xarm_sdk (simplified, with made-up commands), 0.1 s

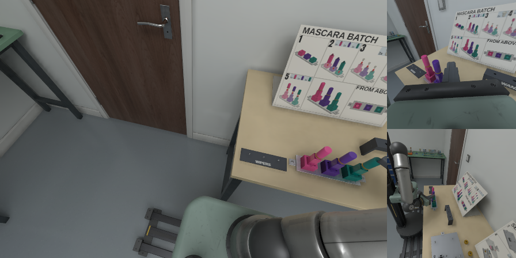R 322 -282 990, 75 64 -15, 65 -76 0, 0. Base. Camera -1 169 1457, 51 14 -85, 27 -96 0
arm.set_servo_cartesian([322.0, -282.2, 989.8, 178.9, -81.4, 41.4])
arm.set_gripper_position(0)
base.move(0.0, 0.0, 0.0)

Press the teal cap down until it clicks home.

arm.set_servo_cartesian([322.3, -282.2, 988.8, 179.3, -80.6, 41.0])
arm.set_gripper_position(3)
base.move(-0.1, 0.1, 0.0)
